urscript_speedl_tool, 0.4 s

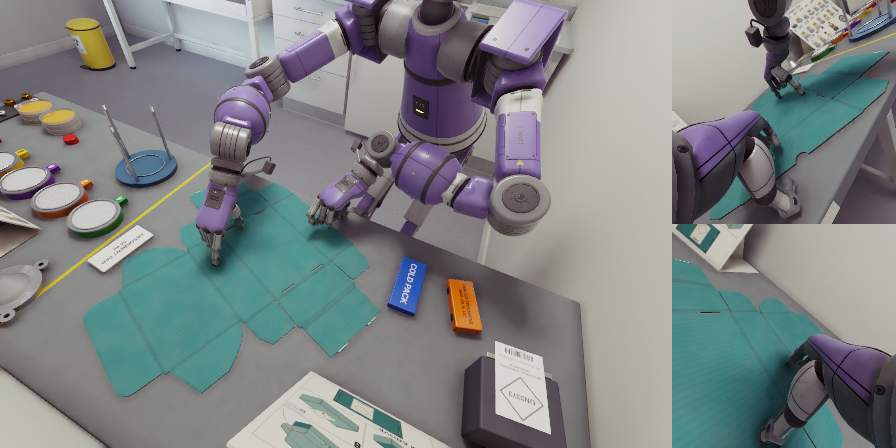R -200 563 436, 0 100 -1, -29 -1 -96, 65, tips 16 -9 123, 15 98 126, 6 44 74, -10 40 66. L 19 568 521, -16 98 -12, 78 20 60, 31, tips 16 -15 108, 16 -79 109, 6 -43 74, -10 -40 66. Base. Camera 1378, 6 74 67, 100 -8 0

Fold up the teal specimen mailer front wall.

speedl(in_tool([0.000, 0.000, 0.000, 0.00, 0.00, 0.00]), a=5) # right
rq_move(93) # right
set_thumb([0.000, 0.000, 0.000]) # right
set_index([0.000, 0.000, 0.000]) # right
set_middle([0.000, 0.000, 0.000]) # right
set_ring([0.000, 0.000, 0.000]) # right
speedl(in_tool([-0.021, -0.027, 0.020, 0.00, 0.02, 0.09]), a=5) # left
rq_move(172) # left
set_thumb([0.000, 0.000, 0.000]) # left
set_index([0.000, 0.000, 0.000]) # left
set_middle([0.000, 0.000, 0.000]) # left
set_ring([0.000, 0.000, 0.000]) # left
set_base([0.000, 0.000, 0.000])
